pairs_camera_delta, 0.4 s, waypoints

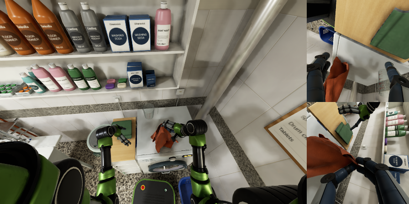R 72 156 686, -73 -10 67, -36 -78 -51, 0, tips 0 -10 144, 12 3 146, -12 3 146. L -216 271 818, 45 56 69, -39 -58 72, 126, tips 0 75 145, 12 -73 146, -12 -74 147. Base. Head 5 48. Camera 1822, 0 -67 -74

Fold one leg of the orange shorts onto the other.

R: position x=-5 y=-4 z=-8 rotation rx=+0.4 ry=+1.7 rz=+4.2 thumb thumb_x=+0 thumb_y=+16 thumb_z=-8 index index_x=+0 index_y=-15 index_z=-8 middle middle_x=+0 middle_y=-12 middle_z=-6 | L: position x=+0 y=+0 z=+0 thumb thumb_x=+0 thumb_y=+0 thumb_z=+1 middle middle_x=+0 middle_y=+0 middle_z=+0 | base forward=+0 left=+0 turn_left=+0.0
